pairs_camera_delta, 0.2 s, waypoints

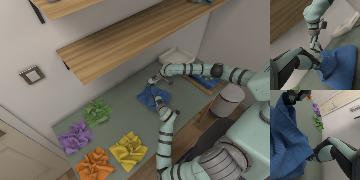R 114 -33 1115, -7 37 92, -96 22 -16, 0, tips 11 34 105, 18 43 106, 3 41 107. L 140 74 997, -9 17 98, 30 94 -14, 0, tips 13 -39 105, 19 -44 106, 3 -39 105. Base. Camera 1720, -7 -62 -78

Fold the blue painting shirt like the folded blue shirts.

R: position x=+7 y=-8 z=-10 rotation rx=-0.9 ry=+2.2 rz=+2.2 grip=+1 thumb thumb_x=+7 thumb_y=+39 thumb_z=-23 index index_x=-2 index_y=-23 index_z=-13 middle middle_x=+2 middle_y=-15 middle_z=-9 | L: position x=-5 y=-12 z=-5 rotation rx=-2.9 ry=+0.5 rz=-0.2 thumb thumb_x=+5 thumb_y=-36 thumb_z=-23 index index_x=-6 index_y=+28 index_z=-16 middle middle_x=+2 middle_y=+13 middle_z=-8 | base forward=+0 left=+0 turn_left=+0.0
